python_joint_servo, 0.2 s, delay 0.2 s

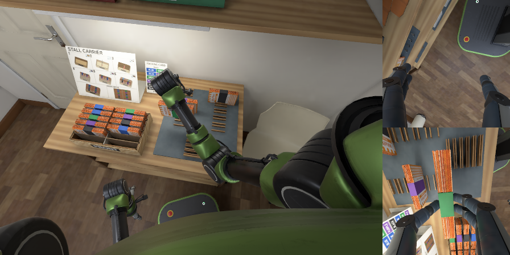R joints -24 18 104 -30 -93 -141, 570 -67 242, -1 -1 -100, -90 43 0, 20, tips 0 -18 145, 12 19 147, -12 19 147. L joints 6 -30 110 0 -110 0, 224 236 -14, 17 2 -99, -98 -10 -17, 126, tips 0 75 145, 12 -74 147, -12 -74 147. Torso joints 718. Base. Head -15 62. Camera 94 -16 904, 45 -12 -88, -26 -97 0
right.servo_j([-0.412, 0.322, 1.810, -0.516, -1.627, -2.455])
right.gripper.move(0.020)
right.move_thumb(0.000, -0.018, 0.145)
right.move_index(0.012, 0.019, 0.147)
right.move_middle(-0.012, 0.019, 0.147)
left.servo_j([0.102, -0.527, 1.919, -0.003, -1.916, -0.001])
left.gripper.move(0.126)
left.move_thumb(0.000, 0.075, 0.145)
left.move_index(0.012, -0.074, 0.147)
left.move_middle(-0.012, -0.074, 0.147)
torso.move(0.718)
base.move(0.000, 0.000, 0.000)
head.move(-0.263, 1.085)

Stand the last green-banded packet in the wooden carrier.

right.servo_j([-0.638, 0.457, 1.603, -0.610, -1.667, -2.257])
right.gripper.move(0.005)
right.move_thumb(0.000, -0.007, 0.141)
right.move_index(0.012, 0.011, 0.144)
right.move_middle(-0.012, 0.010, 0.144)
left.servo_j([0.103, -0.527, 1.919, -0.003, -1.915, -0.003])
